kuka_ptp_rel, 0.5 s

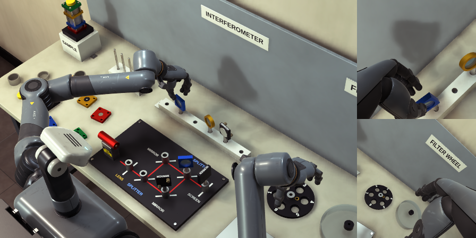R joints 19 88 23 121 88 -96 35, 480 -372 1178, 0 0 -100, 100 0 0, 96, tips 17 -13 122, 29 106 123, 6 107 125, -18 107 121. L joints 66 72 -59 103 68 -62 42, 669 236 989, 0 0 -100, -99 15 0, 26, tips 16 -26 124, 25 -68 125, 6 -68 124, -13 -40 67. Torso joints 590. Base. Camera -306 -864 2424, 45 52 -73, 70 -71 -8

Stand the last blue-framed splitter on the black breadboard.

R: PTP_REL {A1 0.12, A2 0.11, A3 -0.20, A4 -0.12, A5 0.04, A6 0.10, A7 -0.03}
L: PTP_REL {A1 0.01, A2 -0.51, A3 -0.37, A4 -0.86, A5 -0.35, A6 0.15, A7 0.37}
L: GRIP(26.1)
